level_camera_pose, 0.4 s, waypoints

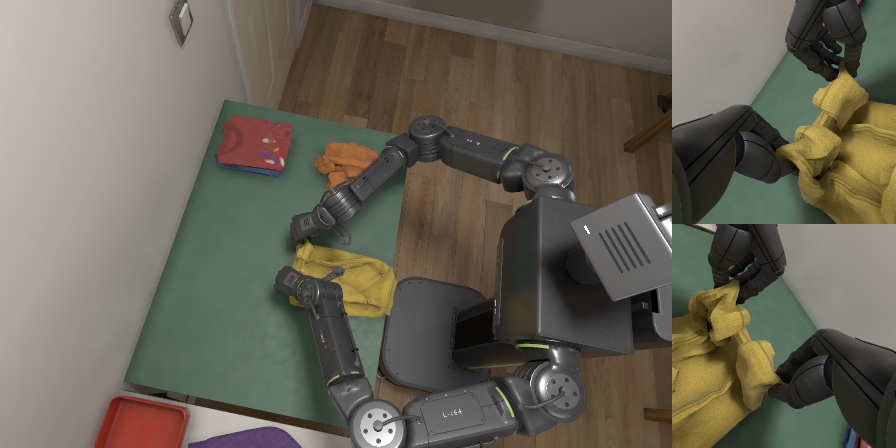R -17 1052 352, 0 100 0, -98 0 -22, 2, tips 13 28 105, 17 43 106, 5 41 107, -11 38 102, -24 40 92. L -42 1051 235, 0 100 0, 81 0 -58, 0, tips 12 -30 105, 17 -41 105, 3 -41 105, -11 -38 102, -23 -39 92. Base. Camera 1155, 6 93 36, 100 -7 0
R496763338500600500402500478002t500500500i500500500m500500500r500500500l500500500 L489763309500600500581500442000t500500500i500500500m500500500r500500500l500500500 B500500500

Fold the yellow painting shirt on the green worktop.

R496763338500600500403500478000t503526489i499484493m499491495 L490763309500600500581500442000t503476490i499515493m501506497 B392501500
